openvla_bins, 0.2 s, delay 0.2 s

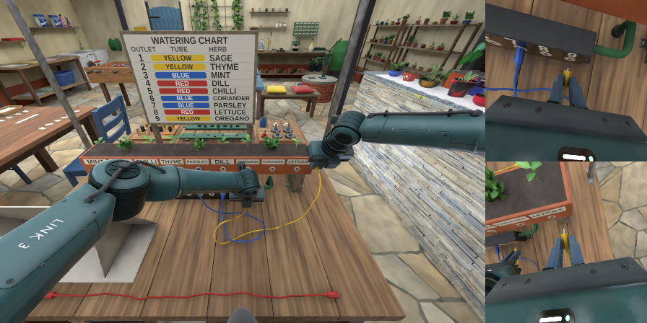R 243 12 620, 1 42 91, 100 -1 0, 13. L 14 145 714, 0 42 91, 100 1 -1, 13. Base. Head 0 35. Camera 580, 0 -82 -58

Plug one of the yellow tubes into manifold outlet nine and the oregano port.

128 128 128 128 128 128 1 128 128 128 128 128 128 1 128 128 128 128 128
